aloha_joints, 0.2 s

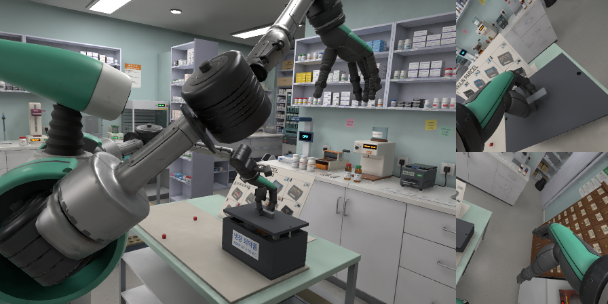R joints 135 16 -81 44 -95 99 -152, 569 -135 556, -1 0 -100, 100 0 -1, 96, tips 15 -12 123, 21 106 124, 4 106 125, -13 107 122, -28 104 102. L joints 110 46 -106 96 64 -70 71, 602 211 176, 1 3 -100, -96 -27 -2, 15, tips 15 -32 124, 23 -62 125, 7 -62 126, -10 -41 59, -21 -40 54. Torso joints 284. Base. Camera 96 -665 523, 38 91 -15, 93 -38 4
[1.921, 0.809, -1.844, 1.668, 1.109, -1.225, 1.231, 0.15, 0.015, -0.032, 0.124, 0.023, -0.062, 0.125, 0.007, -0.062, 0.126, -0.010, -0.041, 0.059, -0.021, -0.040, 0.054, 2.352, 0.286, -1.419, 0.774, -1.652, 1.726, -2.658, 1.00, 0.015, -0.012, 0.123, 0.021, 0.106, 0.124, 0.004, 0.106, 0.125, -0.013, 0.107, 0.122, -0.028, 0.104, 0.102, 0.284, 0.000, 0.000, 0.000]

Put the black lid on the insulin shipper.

[1.912, 0.809, -1.848, 1.675, 1.091, -1.222, 1.244, 0.01, 0.016, -0.038, 0.122, 0.023, -0.060, 0.125, 0.006, -0.059, 0.124, -0.010, -0.041, 0.060, -0.021, -0.040, 0.053, 2.353, 0.288, -1.419, 0.776, -1.652, 1.726, -2.656, 1.00, 0.015, -0.012, 0.123, 0.021, 0.106, 0.124, 0.004, 0.106, 0.125, -0.013, 0.107, 0.122, -0.028, 0.104, 0.102, 0.284, 0.000, 0.000, 0.000]
